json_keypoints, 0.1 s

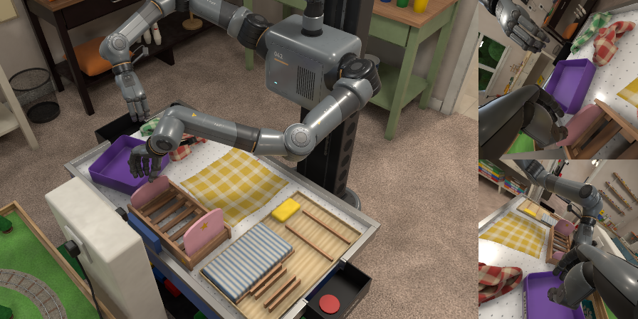R 540 -299 204, -1 0 -100, 37 93 0, 24, tips 17 26 123, 25 67 125, 6 67 124, -14 67 121. L 670 -119 134, 30 1 -95, 7 100 3, 18, tips 17 -30 124, 25 -64 125, 6 -64 124, -14 -64 121. Base. Camera 1115 752 1070, -50 -52 -69, -70 72 -4
{"right": {"points": [541.3, -299.1, 323.7, 532.1, -319.0, 203.7, 548.1, -278.2, 203.7], "thumb": [17.2, 26.3, 123.4], "index": [25.3, 66.6, 124.7], "middle": [5.6, 66.8, 124.4], "ring": [-14.4, 67.0, 121.0]}, "left": {"points": [633.7, -120.1, 248.2, 671.1, -100.1, 134.4, 668.3, -137.8, 133.1], "thumb": [17.0, -29.8, 123.6], "index": [25.0, -64.1, 125.0], "middle": [5.6, -64.1, 124.4], "ring": [-14.1, -64.2, 121.2]}, "base": [0.0, 0.0, 0.000]}

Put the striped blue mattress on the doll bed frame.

{"right": {"points": [541.1, -298.9, 323.8, 531.9, -318.9, 203.8, 548.1, -277.9, 203.9], "thumb": [17.3, 26.2, 123.4], "index": [25.4, 66.5, 124.8], "middle": [5.6, 66.1, 124.0], "ring": [-14.2, 66.8, 120.9]}, "left": {"points": [632.7, -118.0, 250.0, 670.3, -94.8, 136.2, 667.1, -138.8, 134.8], "thumb": [17.0, -24.3, 123.6], "index": [25.6, -69.0, 125.0], "middle": [5.6, -69.1, 124.4], "ring": [-14.6, -69.2, 121.2]}}
